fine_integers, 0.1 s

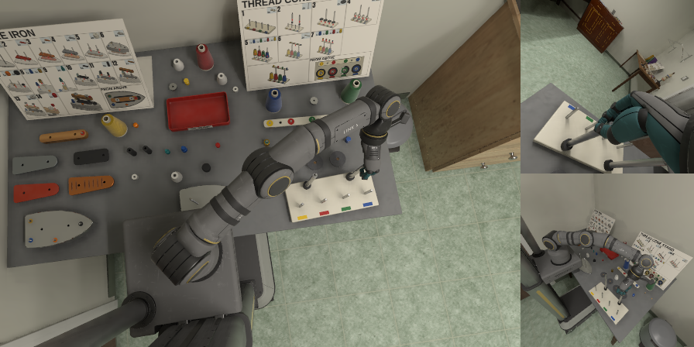R 219 -492 172, -2 -1 -100, -99 17 2, 0, tips 18 34 103, 18 45 104, 3 49 105. Base. Camera 60 -174 1095, 19 -3 -98, -15 -99 0
21908,-49177,17227,20114,-23894,-91,0,1791,3444,10301,1776,4464,10367,324,4907,10463,0,0,0

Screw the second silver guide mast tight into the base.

21927,-49142,17254,20214,-23908,-51,1763,1241,2332,10456,1782,5484,10524,326,5515,10520,1,-19,0
